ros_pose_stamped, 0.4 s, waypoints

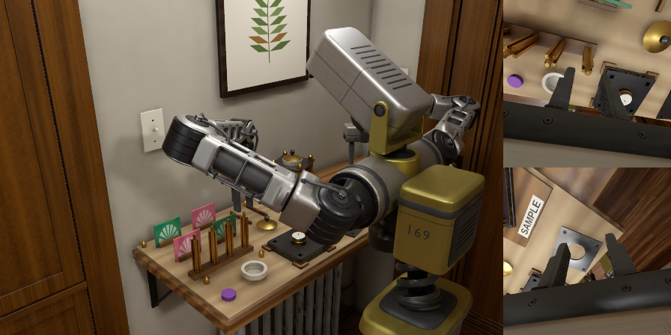R 319 -340 183, 0 0 -100, -71 -70 0, 48. L 412 93 159, 0 -1 -100, -5 -100 1, 33. Base. Camera -369 841 702, 66 -66 -37, -71 -70 -2
right_pose: {position: {x: 0.3192, y: -0.3397, z: 0.1834}, orientation: {x: 0.923, y: -0.386, z: 0.002, w: 0.001}}
right_gripper: {position: 0.0483}
left_pose: {position: {x: 0.4116, y: 0.0935, z: 0.1594}, orientation: {x: 1.000, y: -0.025, z: -0.001, w: 0.003}}
left_gripper: {position: 0.0329}
base: {forward: 0.0000, left: 0.0000, turn_left: 0.000}

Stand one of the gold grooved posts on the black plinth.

right_pose: {position: {x: 0.3192, y: -0.3397, z: 0.1833}, orientation: {x: 0.923, y: -0.386, z: 0.002, w: 0.001}}
left_pose: {position: {x: 0.4116, y: 0.0921, z: 0.1107}, orientation: {x: 1.000, y: -0.025, z: 0.004, w: -0.002}}
base: {forward: -0.0002, left: 0.0000, turn_left: 0.000}
